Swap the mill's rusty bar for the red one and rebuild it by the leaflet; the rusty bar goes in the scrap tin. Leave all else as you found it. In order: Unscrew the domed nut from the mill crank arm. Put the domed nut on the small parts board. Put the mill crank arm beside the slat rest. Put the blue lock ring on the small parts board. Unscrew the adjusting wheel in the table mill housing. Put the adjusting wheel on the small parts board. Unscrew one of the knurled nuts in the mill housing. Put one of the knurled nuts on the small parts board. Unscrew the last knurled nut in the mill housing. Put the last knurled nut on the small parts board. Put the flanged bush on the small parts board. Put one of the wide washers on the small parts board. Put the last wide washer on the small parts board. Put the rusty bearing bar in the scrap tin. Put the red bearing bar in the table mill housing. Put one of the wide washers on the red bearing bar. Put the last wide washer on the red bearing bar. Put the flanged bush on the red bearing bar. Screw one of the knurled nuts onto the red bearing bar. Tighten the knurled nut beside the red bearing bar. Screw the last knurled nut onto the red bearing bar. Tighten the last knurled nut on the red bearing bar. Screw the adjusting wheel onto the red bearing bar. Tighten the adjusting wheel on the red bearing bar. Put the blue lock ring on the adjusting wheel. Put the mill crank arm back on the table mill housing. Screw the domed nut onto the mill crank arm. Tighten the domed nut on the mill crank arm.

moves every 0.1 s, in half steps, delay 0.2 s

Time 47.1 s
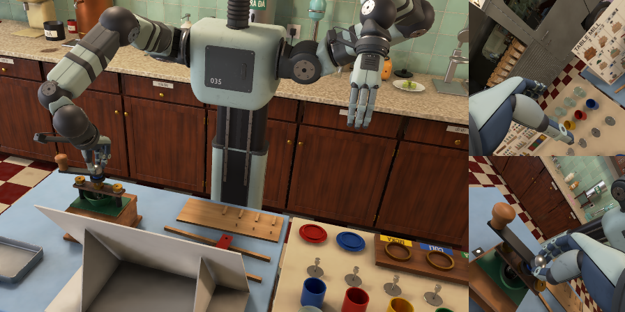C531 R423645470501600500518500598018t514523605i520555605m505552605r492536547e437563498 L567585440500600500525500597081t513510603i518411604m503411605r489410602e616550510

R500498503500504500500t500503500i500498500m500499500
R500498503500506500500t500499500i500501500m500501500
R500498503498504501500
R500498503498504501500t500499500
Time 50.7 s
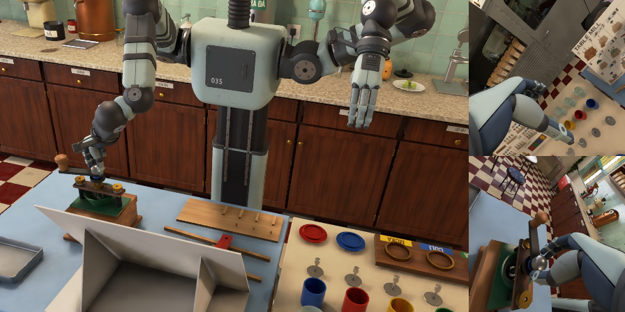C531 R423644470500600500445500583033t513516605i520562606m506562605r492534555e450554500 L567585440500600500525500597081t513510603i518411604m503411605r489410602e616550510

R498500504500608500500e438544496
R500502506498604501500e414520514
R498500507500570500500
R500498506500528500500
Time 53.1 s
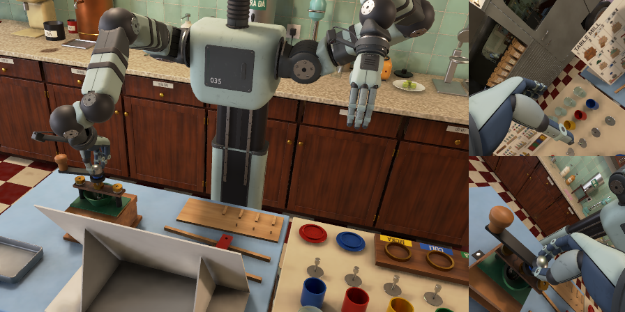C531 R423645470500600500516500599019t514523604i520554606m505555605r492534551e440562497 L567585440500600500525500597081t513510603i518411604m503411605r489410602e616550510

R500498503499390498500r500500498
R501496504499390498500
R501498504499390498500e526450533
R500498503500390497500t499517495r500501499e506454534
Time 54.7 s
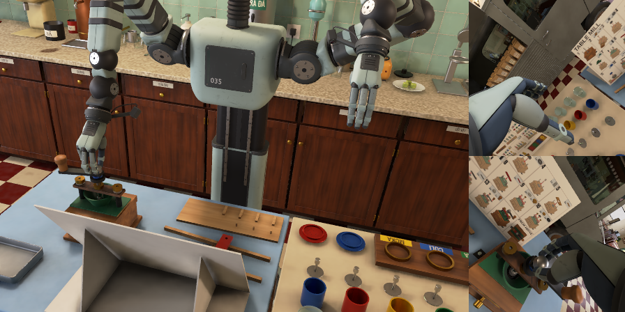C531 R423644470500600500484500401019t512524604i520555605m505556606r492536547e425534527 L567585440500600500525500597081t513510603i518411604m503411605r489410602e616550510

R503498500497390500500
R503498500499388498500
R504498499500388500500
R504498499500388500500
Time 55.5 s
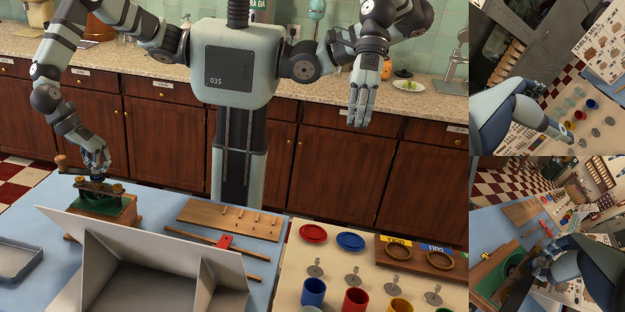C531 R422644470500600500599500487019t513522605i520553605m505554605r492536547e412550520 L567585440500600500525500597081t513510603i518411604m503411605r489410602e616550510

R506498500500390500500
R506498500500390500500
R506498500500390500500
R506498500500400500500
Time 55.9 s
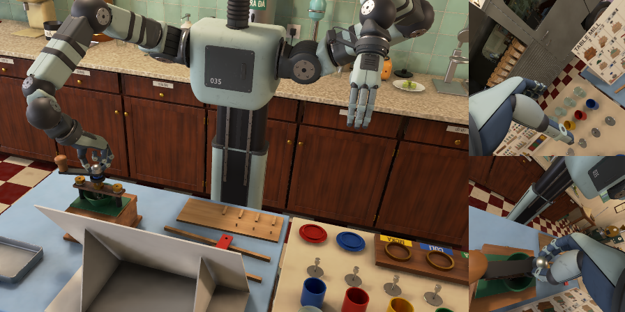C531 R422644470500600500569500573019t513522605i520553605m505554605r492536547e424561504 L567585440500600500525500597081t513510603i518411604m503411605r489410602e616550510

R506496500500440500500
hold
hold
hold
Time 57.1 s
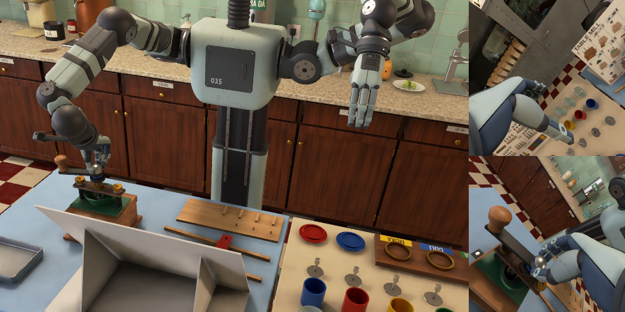C531 R423644470500600500521500598023t514520605i520556606m505556605r492536547e436563498 L567585440500600500525500597081t513510603i518411604m503411605r489410602e616550510

R498500504498606501500t499495499i499507499r500498505
R498500504498610501500t499498500i500504500r500498506
R501500504500610500500i500501500r500499505
R503498503500608500500t500501500i500499500r500500504
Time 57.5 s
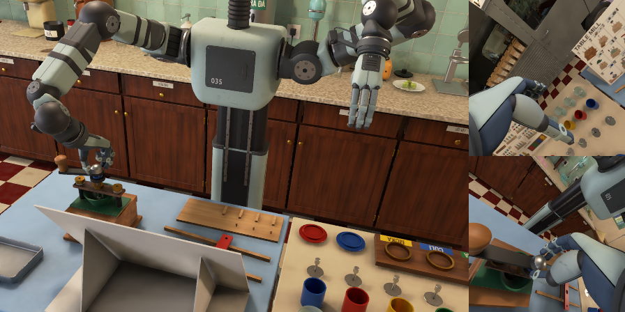C531 R423644470500600500570500572033t513516605i520562605m505561606r492535549e422560505 L567585439500600500525500597081t513510603i518411604m503411605r489410602e616550510

R503498503500608500500e463456561
R501498502500608500500
R500498503498608501500
R500498503498608501500
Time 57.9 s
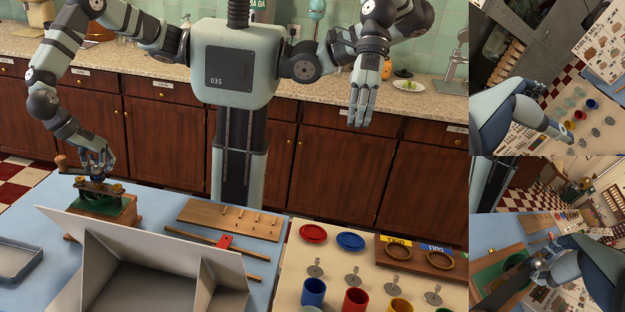C531 R423644470500600501600500497033t513516605i520562605m505562606r492534555e413551518 L567585440500600500525500597081t513510603i518411604m503411605r489410602e616550510

R501498502500608500500
R500498500501608502500
R498498501500610503500
R498498501500608503500
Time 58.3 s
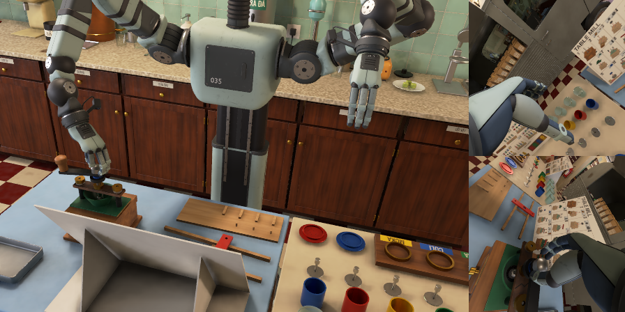C531 R423644470501600500566500424033t513516605i520562605m505562606r492534555e411542530 L567585440500600500525500597081t513510603i518411604m503411605r489410602e616550510

R500500500498598501500e552476481
R500500500498590501500e550488472
R498498501500588500500
R498498501501586502500
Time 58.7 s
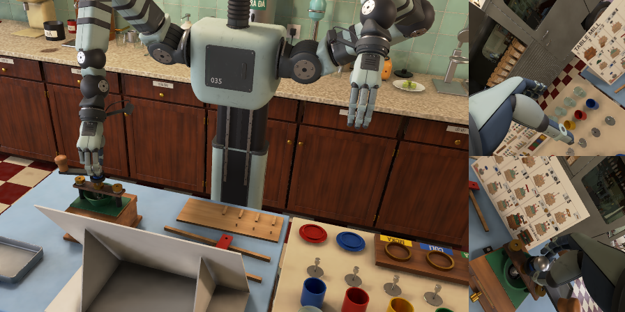C531 R423645470500600500484500401033t513516605i520562605m505562606r492534555e423534528 L567585440500600500525500597081t513510603i518411604m503411605r489410602e616550510

R500498500501586502500
R500498500500594503500
R497500500500604503500
R496500501498610501500
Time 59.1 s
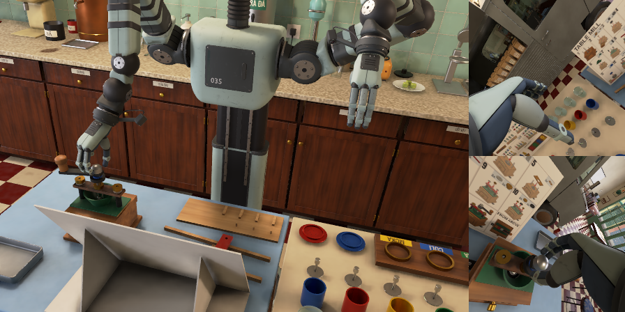C531 R423644470500600501427501432033t513516605i520562605m505562606r492534555e446534516 L567585440500600500525500597081t513510603i518411604m503411605r489410602e616550510

R496500501500610500500
R497500503500610500500
R498500501501610502500
R498500501501608502500
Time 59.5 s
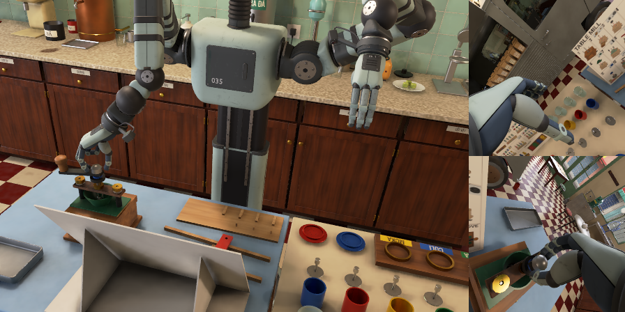C531 R423644470500600500400500496033t513516605i520562605m505562606r492534555e453540510 L568585440500600500525500597081t513510603i518411604m503411605r489410602e616550510

R500500503501608502500
R498500504498608501500
R498500504498608501500
R497500505500608500500
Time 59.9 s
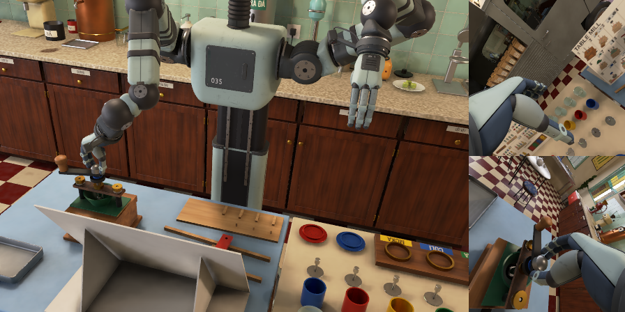C531 R423644470500600500430500572033t513516605i520562605m505562606r492534555e452551501 L567585439500600500525500597081t513510603i518411604m503411605r489410602e616550510

R498500504500608500500
R498500504500608500500e441538496
R500502506500602500500e417520514
R500500506500566500500
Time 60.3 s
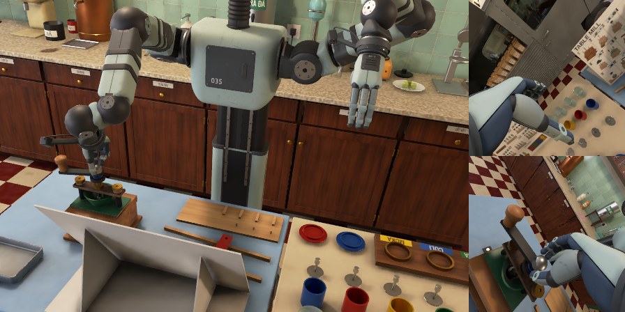C531 R423644470499600500506500600033t513516605i520562605m505562606r492534555e443563496 L567585440500600500525500597081t513510603i518411604m503411605r489410602e616550510

hold
hold
R503500503500500500500
Rt500502500i500499500m500498500
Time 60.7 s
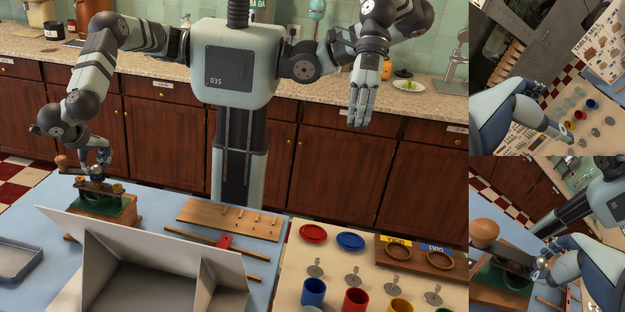C531 R423644470500600500553500585033t513516605i520562605m505562606r492534555e431566499 L567585440500600500525500597081t513510603i518411604m503411605r489410602e616550510

Rt500505500i500496500m500495500
Rt500505500m500494500
Rt500505500i500496500m500494500
Rt500505500i500496500m500494500
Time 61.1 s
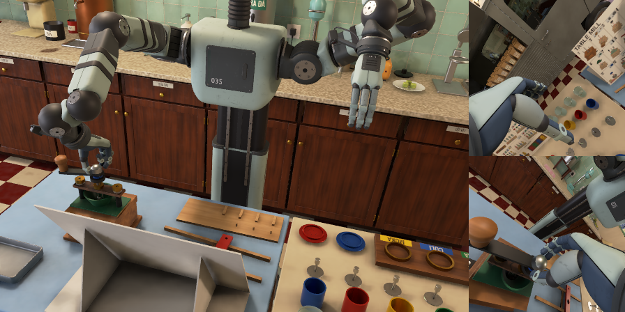C531 R423644470500600501553500585028t513519605i520560605m505559606r492534555e431566499 L567585439500600500525500597081t513510603i518411604m503411605r489410602e616550510

Rt500505500i500496501m500499500
Rt499500500i500496500m500500499
Rt500504499i500499500m500496499
Rt500510497i500497498m500493497r500500498
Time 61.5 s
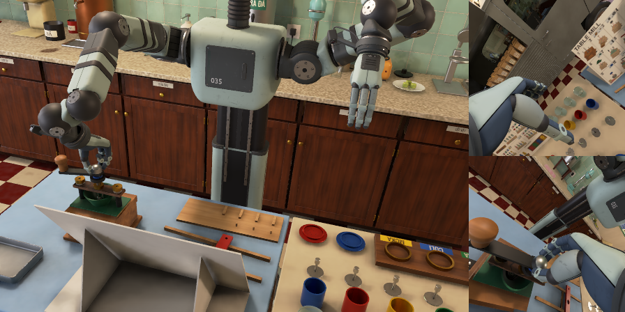C531 R423644470500600500553500585022t513522605i520557606m505556606r492534555e431566499 L567585440500600500525500597081t513510603i518411604m503411605r489410602e616550510

Rt501512496i499496498m500492497
R498498504499494498500r500500497
R498498504499458498500t501512497i499494499m500493498
R498498504500416500500r500500498
R500496503500394500500t500512497i499493499m500492498r500500498
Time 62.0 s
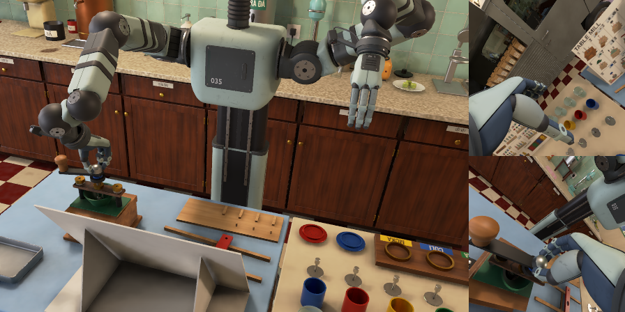C531 R423644470501600500542500591020t513524604i520557605m505555605r492534552e434565498 L567585439500600500525500597081t513510603i518411604m503411605r489410602e616550510

R498496501500390500500t501513496r500500498
R497496503499392498500t500514496m500491497r500500498
R497498503499392498500t500515495i499491497r500500498
R497498503499390498500m500490496r500500498
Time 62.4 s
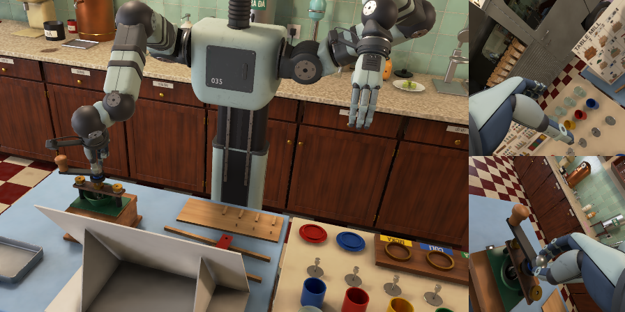C531 R423644470500600500463500593019t514524604i520557606m505555606r492534550e450556499 L568585440500600500525500597081t513510603i518411604m503411605r489410602e616550510

R498496501499390498500r500501498e546446534
R498498501499392498500t501516495i499493498e526450536
R501498502499392498500e502454536
R501498502499390498500
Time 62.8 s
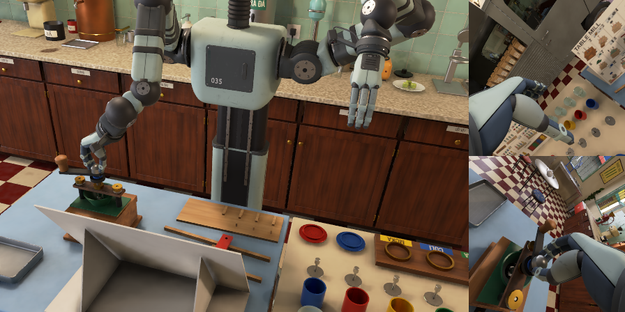C531 R423645470500600500406500535019t513523604i520555605m505554606r492535548e458544506 L567585440500600500525500597081t513510603i518411604m503411605r489410602e616550510

R501498502499390498500m500491497r500501499
R501498502499390498500
R504498502499392498500
R504498502497400497500
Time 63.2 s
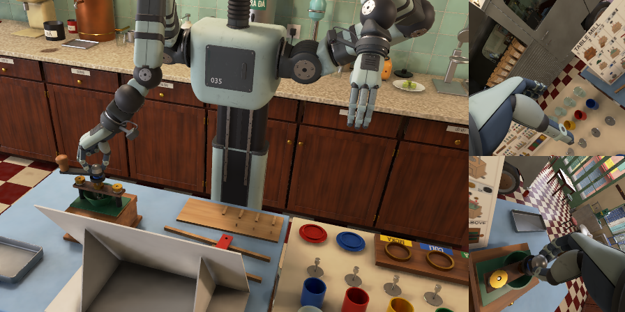C531 R423644470500600501407500463019t514524604i520556605m505554606r492535547e456537512 L567585440500600500525500597081t513510603i518411604m503411605r489410602e616550510

R504498502499410496500
R504498502500414497500
R506500500500414497500
R507498502500412497500
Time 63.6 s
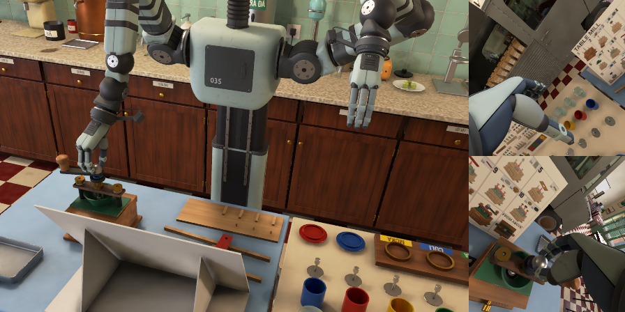C531 R422644470499600500463500407019t513524604i520556605m505555606r492536547e433532523 L567585440500600500525500597081t513510603i518411604m503411605r489410602e616550510

R507498502500404497500
R507500502500394497500
R507498502500388497500
R507498502500388497500
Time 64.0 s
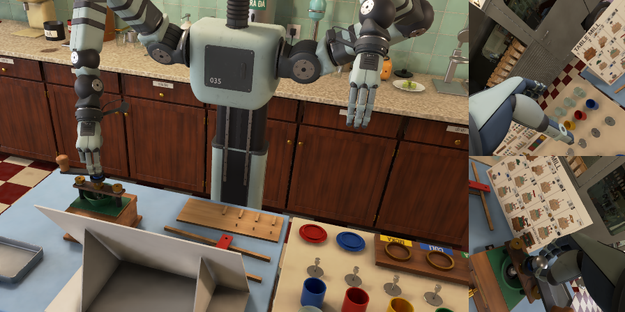C531 R422644470499600500523500403019t511523604i520555605m505555606r492536547e417536531 L567585440500600500525500597081t513510603i518411604m503411605r489410602e616550510

R507500502500388497500t504517495
R505498503502388499500
R505498503502388499500
R504498505502388499500
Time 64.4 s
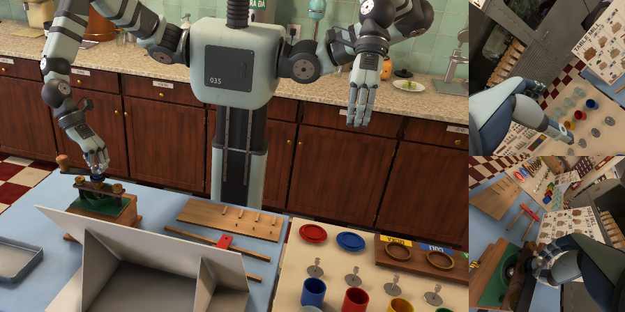C531 R422644470500600499587500452019t512522604i520554605m505553606r492536547e411544527 L567585440500600500525500597081t513510603i518411604m503411605r489410602e616550510

R504498505503388500500
R502498506501388502500
R501498504500388500500t500518495m499494497
R500500503501388502500
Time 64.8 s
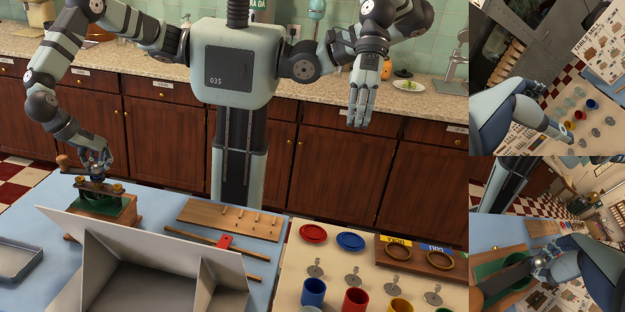C531 R423644470500600499591500542019t515522605i520554605m505552606r492536547e417556511 L567585440500600500525500597081t513510603i518411604m503411605r489410602e616550510

R500500503501390502500
R498498504501392502500
R498490504501426502500
R501480504
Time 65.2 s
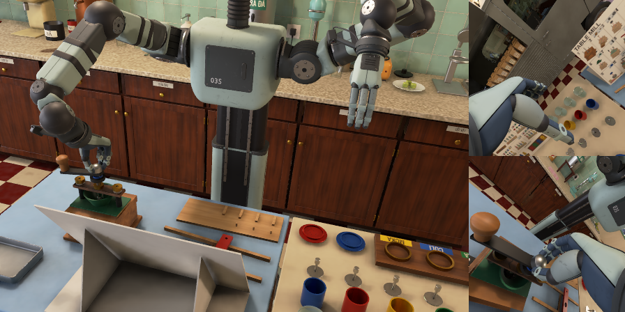C531 R423644470501600499530501595018t514523604i520556605m504552605r492536547e434561500 L567585440500600500525500597081t513510603i518411604m503411605r489410602e616550510

R515478511501498502500
R533482519501508502500
R556490528500520500500
R580500534500532500500
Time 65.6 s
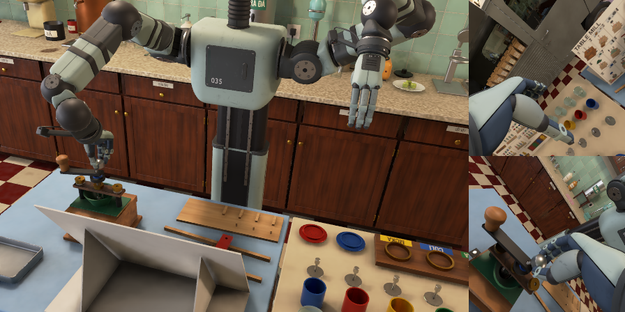C531 R426641471500600500519500598018t514524604i520556605m504552605r492536547e438559499 L567585440500600500525500597081t513510603i518411604m503411605r489410602e616550510

R592512539500542500500
R594520540500550500500
R591528540500560500500t499516495i499492498m501495498e516478512
R590536538502566499500e508482512
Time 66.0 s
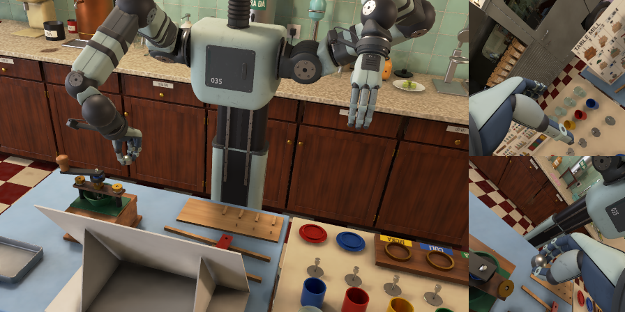C531 R446643479500600500548500588018t514524604i520556605m504552605r492536547e449551502 L568585440500600500525500597081t513510603i518411604m503411605r489410602e616550510

R585544537502568499500
R583548537500570500500
R581554535500570500500
R580558534500570500500t502515496e503512492
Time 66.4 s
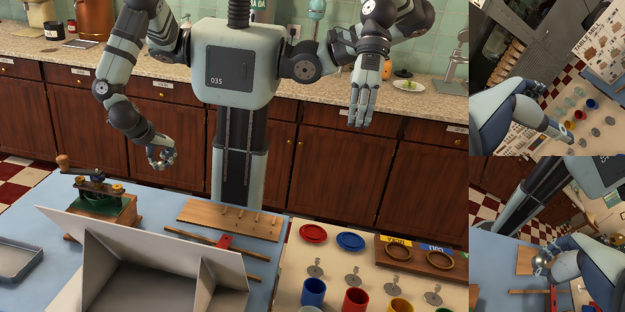C531 R466652486500600501585500552018t512524604i520556605m505553605r492536547e452548503 L567585440500600500525500597081t513510603i518411604m503411605r489410602e616550510

R579560532498568501500e491522487
R576562532497562500500
R572564533497554500500e496550471
R570564532500548500500e505562469
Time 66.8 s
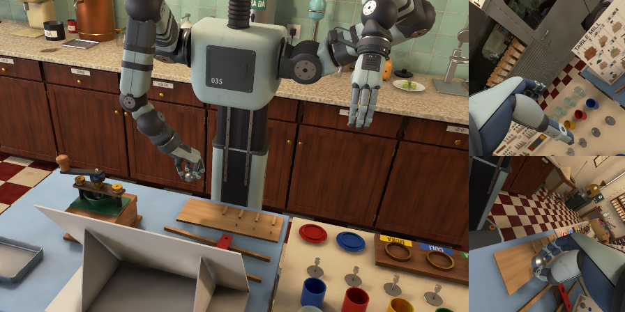C531 R481664492499600501600500510018t512524604i520556605m505553605r492536547e452550501 L568585440500600500525500597081t513510603i518411604m503411605r489410602e616550510

R559562525500536500500e501568470
R543558518497524500500e498570473
R522546510497514500500t503515495i498491497m499493497e497558481 Le499504493
R507534508
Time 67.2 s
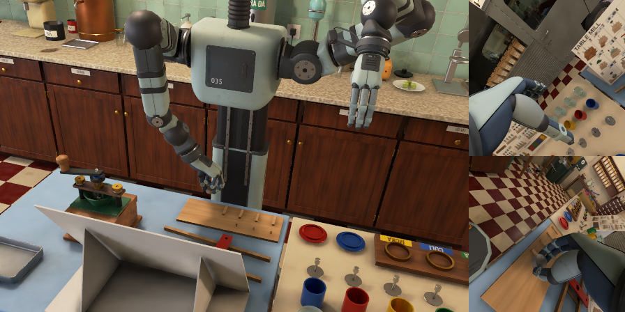C531 R496678498500600501598500478018t512524604i520556605m505553605r492536547e453563495 L568585440500600500525500597081t513510603i518411604m503411605r489410602e616550510

R500518503
R498506501
hold
hold
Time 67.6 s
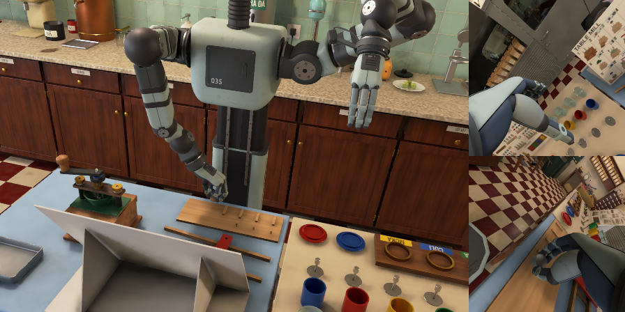C531 R498685498500600500597500474018t513524604i520556605m504553605r492536547e452572492 L567585439500600500525500597081t513510603i518411604m503411605r489410602e616551509

hold
hold
R498498501
R497496500
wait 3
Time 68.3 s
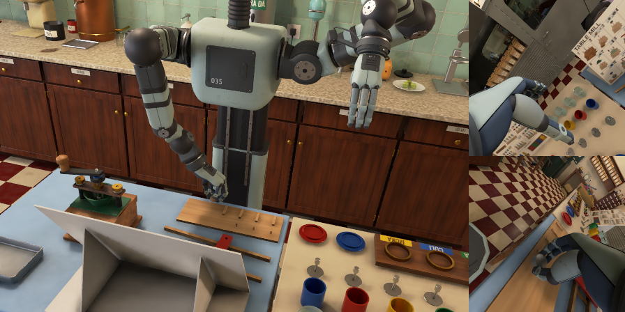C531 R498684498500600500597500474018t513524604i520556605m504553605r492536547e452572492 L567585440500600500525500597081t513510603i518411604m503411605r489410602e616551509

R496514501m501494498
R493528501
R493530501
R496522501
